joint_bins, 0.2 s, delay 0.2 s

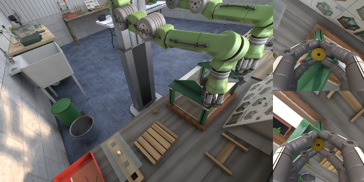R joints -5 20 49 23 143 112 -163, 616 -155 202, 0 0 -100, 66 -75 0, 0, tips 19 -7 147, 18 7 147, -18 7 147, -18 -9 147. L joints -5 22 52 15 35 -108 162, 619 147 202, 0 0 -100, 53 -85 0, 0, tips 18 8 147, 18 -7 147, -18 -9 147, -18 12 147. Torso joints 838. Base. Camera 751 -569 661, -64 36 -68, 61 77 -17

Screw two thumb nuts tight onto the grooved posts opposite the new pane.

128 129 128 129 127 131 188 0 128 128 128 128 128 128 128 128 128 128 128 128 128 125 124 142 132 120 72 0 128 128 128 128 128 128 128 128 128 128 130 129 126 128 128 128
